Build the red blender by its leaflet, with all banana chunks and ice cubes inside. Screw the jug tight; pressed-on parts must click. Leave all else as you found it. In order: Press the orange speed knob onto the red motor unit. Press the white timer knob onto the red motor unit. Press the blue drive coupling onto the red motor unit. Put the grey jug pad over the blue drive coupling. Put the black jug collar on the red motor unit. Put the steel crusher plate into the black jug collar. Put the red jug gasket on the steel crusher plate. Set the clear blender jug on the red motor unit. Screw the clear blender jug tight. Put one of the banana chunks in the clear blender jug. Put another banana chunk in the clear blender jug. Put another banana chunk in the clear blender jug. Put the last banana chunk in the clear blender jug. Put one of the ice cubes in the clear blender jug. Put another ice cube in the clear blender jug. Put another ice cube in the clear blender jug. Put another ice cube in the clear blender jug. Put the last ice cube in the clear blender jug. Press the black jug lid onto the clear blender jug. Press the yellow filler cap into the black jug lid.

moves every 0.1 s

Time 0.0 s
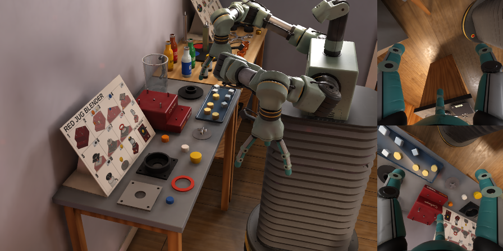C534 R533710660500600500474500403142t500418647i571541647m429541647e567663721 L555698503500600500525500597142t500582647i571459647m429459647e534655567

R502499501 L501498501
R501497501 L501497501
R501492501e499494499 L501492501e499496501
R501485501e499487499 L502485501e499488501
R502477501e499479499 L502477501e499480501
R502471501e500474499 L502470501e500475501
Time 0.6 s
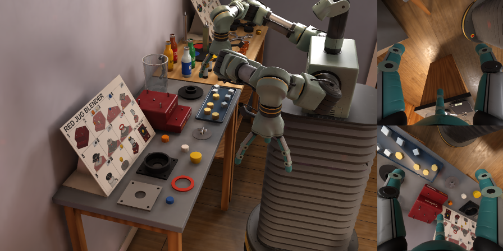C534 R533706660500600500474500403142t500418647i571541647m429541647e567659721 L555694503500600500525500597142t500582647i571459647m429459647e535652567

R502468501e500472498 L502468501e500473502
R501468500e500472498 L501467501e500472502
R501470500e499473498 L501470501e499474501
R501472500e499473499 L501471500e499475501
R502473501e499474499 L502472500e499476501
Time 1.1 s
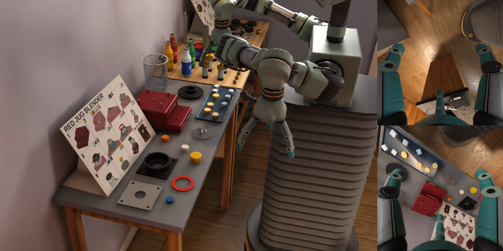C534 R533694660500600500474500403142t500418647i571541647m429541647e567647720 L555681503500600500525500597142t500582647i571459647m429459647e535639567

R502474501e499475500 L502474500e499477501
R502474501e499476500 L502473501e498477502
R502472501e499474499 L502472501e498476502
R502471501e499473499 L501471501e499475502
R502471501e499473499 L501471501e499475502
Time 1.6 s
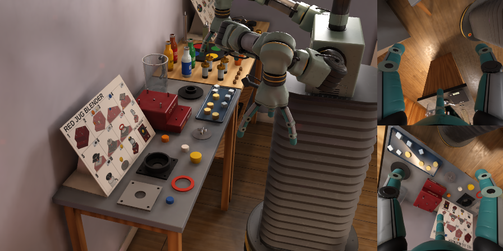C534 R533682660500600500474500403142t500418647i571541647m429541647e568635721 L555670503500600500525500597142t500582647i571459647m429459647e535628567

R501472501e499474499 L501472501e499475502
R501473501e499475499 L502472501e498476502
R501476501e498477500 L502475501e497478501
R502481501e498481500 L502480501e496483501
hold
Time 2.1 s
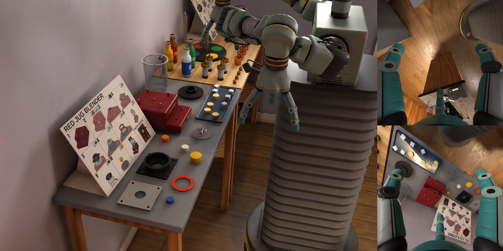C534 R533672660500600500474500403142t500418647i571541647m429541647e567624721 L555659503500600500525500597142t500582647i571459647m429459647e535617567

hold
hold
hold
hold
hold
L502497501
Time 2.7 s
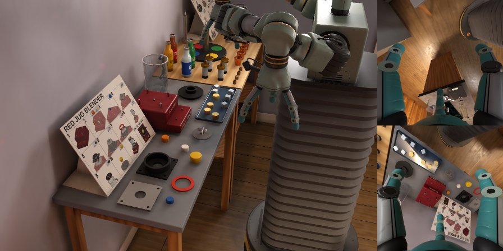C534 R533671660500600500474500403142t500418647i571541647m429541647e567623721 L555659503500600500525500597142t500582647i571459647m429459647e534616567

B504500500
B513500501
B525500502
B535500503
B543500503
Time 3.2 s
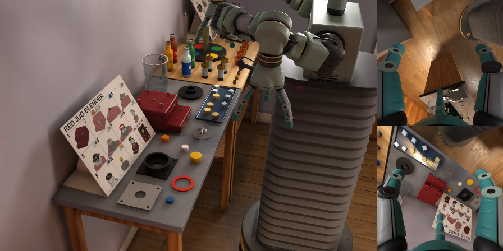C534 R526670662500600500475500403142t500418647i571541647m429541647e558624723 L549658504500600500525500597142t500582647i571459647m429459647e526617569

B547500503
B547500503
B543500503
B536500503
B527500502
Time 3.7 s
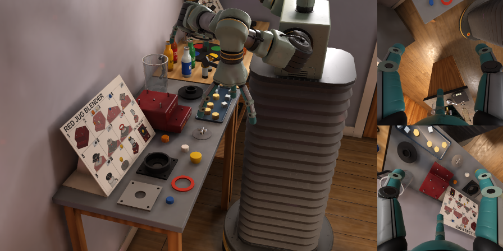C534 R502671667501600500476500403142t500418647i571541647m429541647e536623727 L526659509501600500524500597142t500582647i571459647m429459647e506616572

B516500501
hold
hold
hold
hold
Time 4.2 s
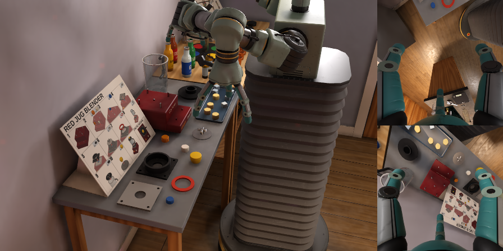C534 R500670667500600500476500403142t500418647i571541647m429541647e532623728 L525658510500600500524500597142t500582647i571459647m429459647e502616573

R498500501
hold
hold
hold
hold
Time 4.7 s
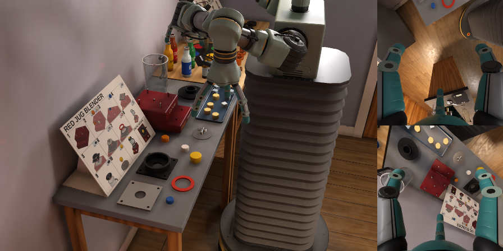C534 R498671667501600500476500403142t500418647i571541647m429541647e532623728 L523658510500600500524500597142t500582647i571459647m429459647e502616573

hold
hold
hold
R501484502t500503500i497498500m503498500 L503496505497500493500t500497500i497502500m503502500
R500471505500499500500t500504501i495497502m505497502 L505493510495500485500t500488500i490506500m510506500
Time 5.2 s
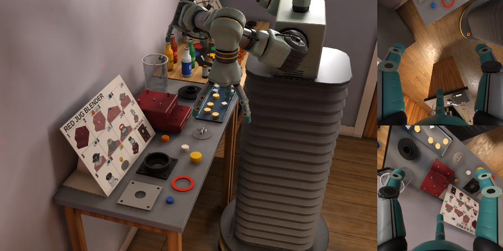C534 R499670667500600500476500403142t500419647i570540647m430540647e532623728 L524658510501600500524500597142t500581647i570459647m430459647e502616574

R495466522500496500500t500515504i480489505m520489505 L508490516492500476500t500488500i490506500m510506500
R489477541500493500500t500503501i496498501m504498501 L509488520490499472500t500490500i490505500m510505500
R483494558500490500500t500513503i482490503m518490503 L509487523489498469500t500493500i490505500m510505500
R481507564500489500500t500495497i509505496m491505496 L508487526489498468500t500495500i490506500m510506500
R481518564500488500500t500503500i496497500m504497500 L508487527489497467500t500495500i491506500m509506500
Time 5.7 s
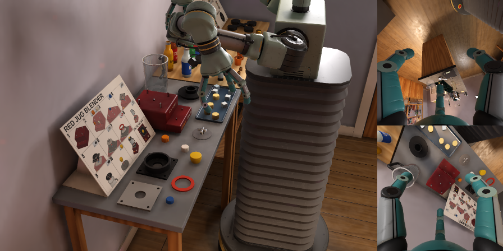C534 R494663683501600500486500401114t500431650i555532651m445532651e539617736 L528654517540591487523504597111t500565647i554469647m446469647e496632586

R481523561500488501500t500492497i512507496m488507496 L508489527490496467500t500494500i491506500m509506500e494546532
R482528559500489501500 L508489527490495468500t500493500i490506500m510506500
R483530557500489501500 L508489528491495468500t500492500i490505500m510505500
R484533556500490500500 L508488530491494468500t500491500i490506500m510506500
R484537554501490500500 L507489531492493468500t500491500i490506500m510506500
